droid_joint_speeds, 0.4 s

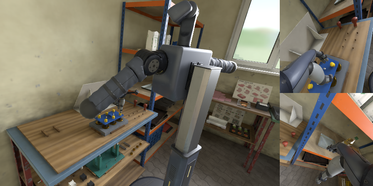R joints 99 107 -92 129 -100 63 -158, 391 -431 381, 0 0 -100, 100 5 0, 96, tips 15 -12 123, 21 106 124, 4 106 125, -13 107 122, -28 104 102. L joints 8 52 -47 133 16 -66 42, 371 160 146, 0 0 -100, -93 37 1, 48, tips 15 -15 124, 23 -79 125, 7 -78 125, -10 -40 66, -21 -39 60. Torso joints 867. Base. Camera -451 681 632, 72 -61 -33, -61 -79 12

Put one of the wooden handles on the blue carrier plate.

[0.00, 0.00, 0.00, 0.00, 0.00, 0.00, 0.00, 0.00, 0.000, 0.000, 0.000, 0.000, 0.000, 0.000, 0.000, 0.000, 0.000, 0.000, 0.000, 0.000, 0.000, 0.000, 0.000, 0.46, -0.62, -0.43, -0.43, 0.14, -0.02, -0.53, 0.50, 0.000, 0.000, 0.000, 0.000, 0.000, 0.000, 0.000, 0.000, 0.000, 0.000, 0.000, 0.000, 0.000, 0.000, 0.000, -0.001, 0.000, 0.000, 0.000]
